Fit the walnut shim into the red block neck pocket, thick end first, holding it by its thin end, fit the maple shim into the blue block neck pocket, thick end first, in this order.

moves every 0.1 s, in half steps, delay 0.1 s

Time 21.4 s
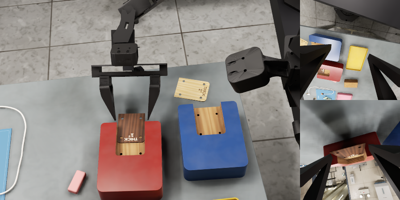C554 R481695379503565424600500504065 L547647341501600499500499400066

R482444535493570438500
R487452519494582422500
R494456500493586414500
R497458490493588412460
R495452482493586416500
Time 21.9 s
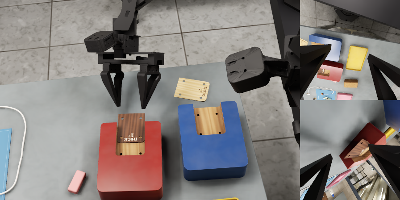C554 R479694385498565424574450455065 L547647341501600499500499400066

R495448476494580422500
R497462476496568434500
R497474476497554448500
R493476478496534470500
R493478478
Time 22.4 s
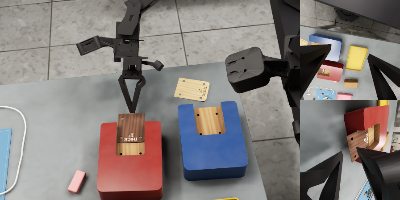C554 R480695382495567426505426433025 L547647342501600499500499400066

R493480482
hold
R493478490498500504500
hold
hold
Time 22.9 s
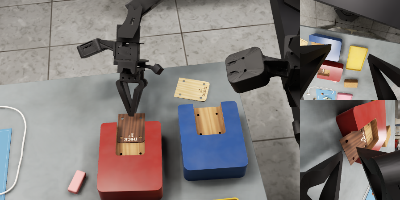C554 R480695381495567426500426433025 L547647341501600499500499400066

R493478486
R495478480
R498474470
R502468464498498502500
R502464460
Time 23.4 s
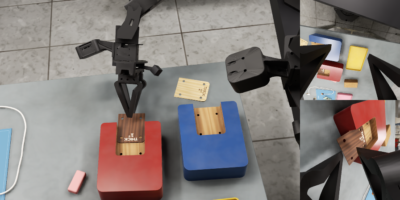C554 R479694379494567426499426432025 L547647341501600499500499400066

R502464460
R498468462
R496474464
R496478468
R496480472
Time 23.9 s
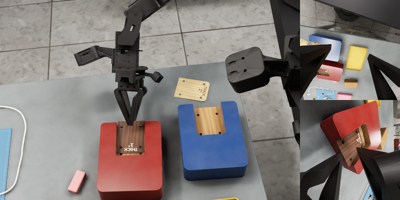C554 R480692373495568427499427432025 L547647342501600499500499400066

R497478476
R497478480
hold
hold
hold
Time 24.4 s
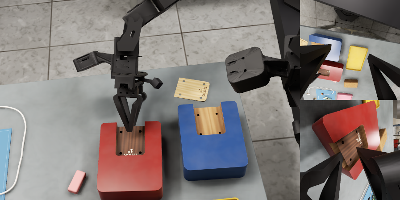C554 R480692370495568427499427432025 L547647342501600499500499400066

hold
hold
R496462500496498506500
R494450508
R495444518494500508500
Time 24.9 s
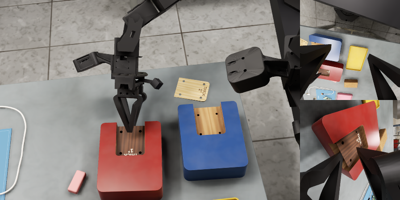C554 R480693370496568427499427432025 L547647341501600499500499400066

R491442527497496510540
R490450531503476522500
R492466531512450533500
R498476534516428543500
R508484534517418545500
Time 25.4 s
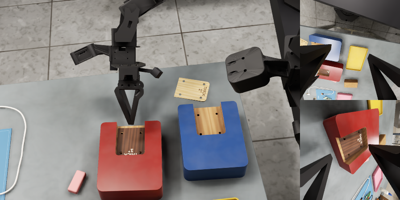C554 R480690376503572431524432431065 L547647342501600499500499400066

R518480537512414543500
R524476539508412542500
R528476542502412538500
R533476546500410536500
R535468548494410534500
